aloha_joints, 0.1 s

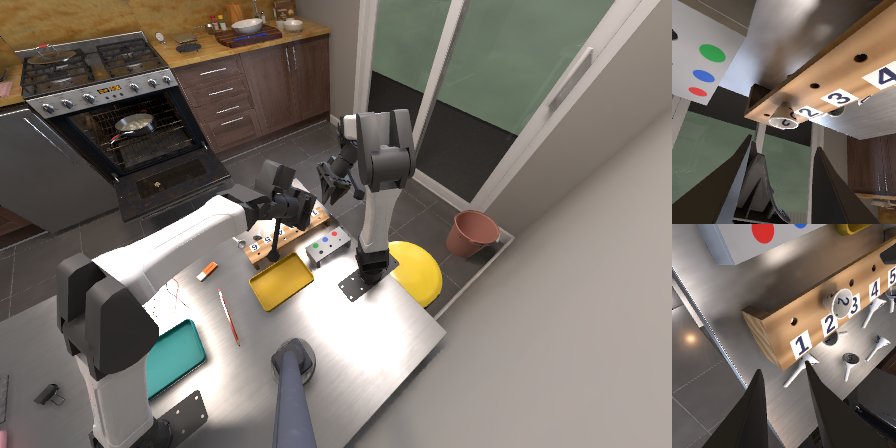R joints -27 7 110 69 55 -20, 307 -332 89, 18 55 -82, 10 82 57, 34. L joints 67 34 71 32 91 0, 283 -208 108, 28 -62 -73, 92 40 1, 50. Camera -102 -45 637, 47 -37 -80, -61 -79 0
[1.162, 0.598, 1.235, 0.561, 1.583, -0.007, 0.67, -0.475, 0.130, 1.923, 1.197, 0.966, -0.354, 0.45]

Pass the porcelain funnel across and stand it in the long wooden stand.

[1.162, 0.518, 1.262, 0.602, 1.583, -0.007, 0.67, -0.475, 0.130, 1.923, 1.197, 0.966, -0.354, 0.44]
